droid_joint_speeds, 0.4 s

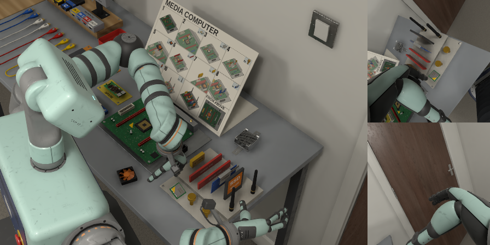R joints 1 13 -12 144 11 -72 111, 440 -178 256, 72 60 -34, 67 -74 11, 81, tips 13 -10 103, 18 89 104, 3 90 105. L joints 82 41 -78 126 117 -120 146, 313 79 165, -49 12 -86, -86 -17 47, 60, tips 13 11 103, 13 -88 104, 5 -37 63. Torso joints 289. Base. Camera -85 -733 1306, 34 61 -72, 88 -48 1

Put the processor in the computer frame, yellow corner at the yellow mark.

[0.00, 0.00, 0.00, 0.00, 0.00, 0.00, 0.00, 0.00, 0.000, 0.000, 0.000, 0.000, 0.000, 0.000, 0.000, 0.000, 0.000, 0.58, -0.09, -0.66, 0.11, 0.03, -0.54, 0.77, 0.25, 0.000, 0.000, 0.000, 0.000, 0.000, 0.000, 0.000, 0.000, 0.000, 0.001, 0.000, 0.000, 0.000]
